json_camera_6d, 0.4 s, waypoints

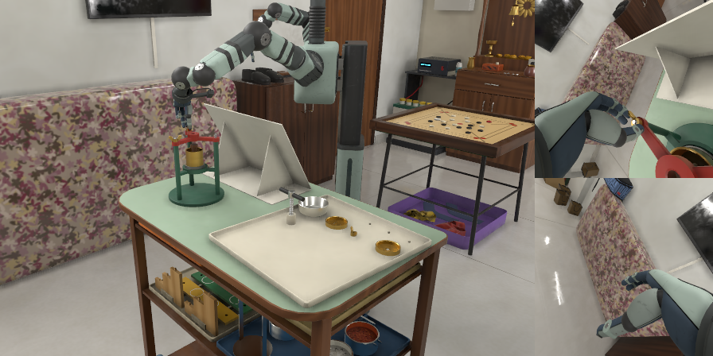R -110 -579 2295, -2 93 36, -94 -14 31, 74, tips 13 -4 105, 20 83 105, 5 83 105, -8 34 55. L -274 -178 1595, 0 93 37, 28 35 -89, 19, tips 22 -24 104, 18 -57 105, 5 -54 104, -8 -35 51. Base. Camera 635, 0 -93 -36
{"right": {"position": [-0.110, -0.579, 2.295], "rotation": [-0.341, 0.328, -0.881, -0.940, -0.138, 0.313], "gripper": 0.074, "thumb": [0.013, -0.004, 0.105], "index": [0.020, 0.083, 0.105], "middle": [0.005, 0.083, 0.105], "ring": [-0.008, 0.034, 0.055]}, "left": {"position": [-0.274, -0.178, 1.595], "rotation": [0.959, -0.102, 0.266, 0.284, 0.351, -0.892], "gripper": 0.019, "thumb": [0.022, -0.024, 0.104], "index": [0.018, -0.057, 0.105], "middle": [0.005, -0.054, 0.104], "ring": [-0.008, -0.035, 0.051]}, "base": [0.000, 0.000, 0.000]}

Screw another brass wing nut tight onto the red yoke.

{"right": {"position": [-0.110, -0.579, 2.295], "rotation": [-0.341, 0.328, -0.881, -0.940, -0.138, 0.313], "gripper": 0.074, "thumb": [0.013, -0.004, 0.105], "index": [0.020, 0.083, 0.105], "middle": [0.005, 0.083, 0.105], "ring": [-0.008, 0.034, 0.055]}, "left": {"position": [-0.274, -0.178, 1.595], "rotation": [0.958, -0.104, 0.267, 0.286, 0.350, -0.892], "gripper": 0.002, "thumb": [0.013, -0.030, 0.103], "index": [0.019, -0.052, 0.104], "middle": [0.005, -0.052, 0.104], "ring": [-0.008, -0.035, 0.049]}, "base": [0.000, 0.000, 0.000]}
